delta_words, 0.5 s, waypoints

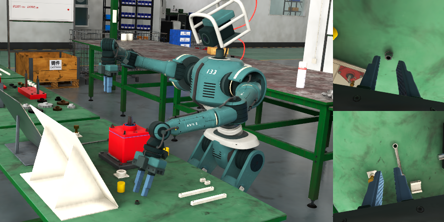R -253 410 2121, 0 100 -1, 56 -1 -83, 20. L -52 611 1423, -25 94 -24, 72 1 -70, 30. Base. Camera 654, 1 23 97, 100 -6 0

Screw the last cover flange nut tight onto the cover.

R right 0 L left 7 down 26 near 7 tipaway 0 B500500500
